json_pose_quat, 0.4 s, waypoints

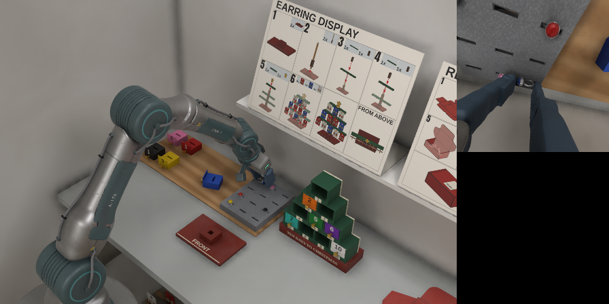R 690 -8 45, 45 9 -89, -4 100 8, 32. Base. Camera -416 -935 1277, 57 54 -62, 69 -72 0
{"arm": {"position": [0.690, -0.008, 0.045], "rotation": [0.231, -0.011, 0.972, 0.043], "gripper": 0.032}, "base": [0.000, 0.000, 0.000]}

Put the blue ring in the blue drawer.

{"arm": {"position": [0.690, -0.008, 0.044], "rotation": [0.231, -0.009, 0.972, 0.036], "gripper": 0.024}, "base": [0.000, 0.001, 0.000]}
